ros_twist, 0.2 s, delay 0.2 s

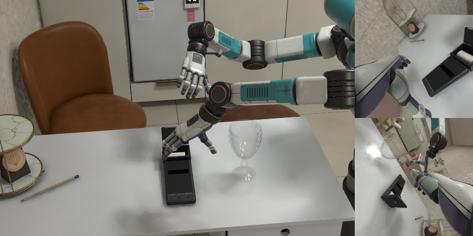R 650 -36 203, 40 21 -89, -4 98 21, 0, tips 65 96 80, 23 89 110, 5 93 116, -14 87 111, -33 77 96. L 678 247 163, 0 5 -100, -100 2 0, 93, tips 15 25 115, 21 -119 110, 4 -120 113, -13 -120 110, -29 -115 88. Camera 774 1532 1097, -4 -85 -53, -100 8 -4

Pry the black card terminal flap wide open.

finished: true
